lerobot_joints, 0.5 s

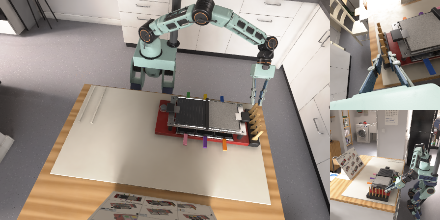R joints -65 50 20 65 -65 70 102, 387 609 135, 71 1 -70, 1 -100 0, 24. Torso joints 353. Base. Camera 1040 194 892, -57 -4 -82, -13 99 4
{"j1.pos": -65.0, "j2.pos": 49.9, "j3.pos": 19.8, "j4.pos": 65.2, "j5.pos": -65.1, "j6.pos": 70.1, "j7.pos": 102.4, "grip.pos": 17, "t1.pos": 353.2, "forward.pos": 0.0, "left.pos": 0.0, "turn_left.pos": 0.0}

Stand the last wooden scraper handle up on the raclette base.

{"j1.pos": -63.6, "j2.pos": 35.7, "j3.pos": 21.3, "j4.pos": 78.1, "j5.pos": -61.5, "j6.pos": 71.9, "j7.pos": 102.6, "grip.pos": 17, "t1.pos": 353.3, "forward.pos": 0.0, "left.pos": 0.0, "turn_left.pos": 0.0}
